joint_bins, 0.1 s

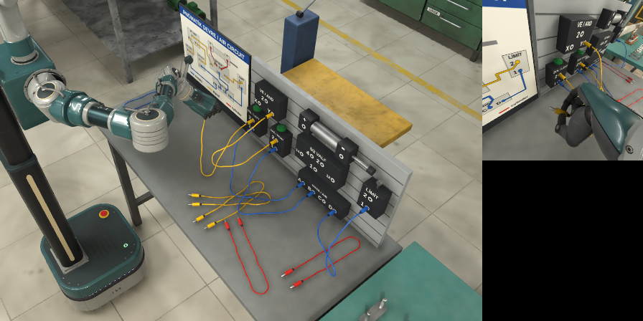R joints 108 67 -118 123 48 -77 135, 531 -272 182, 34 24 -91, 47 -88 -6, 0, tips 18 35 106, 19 56 108, 7 45 62, -10 43 56, -22 42 51. Torso joints 679. Base. Camera -133 -1315 1277, 41 53 -74, 79 -61 0

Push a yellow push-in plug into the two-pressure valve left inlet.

133 132 130 123 134 120 126 0 128 129 127 128 128 127 128 128 128 128 128 128 128 128 128 128 128 128 128
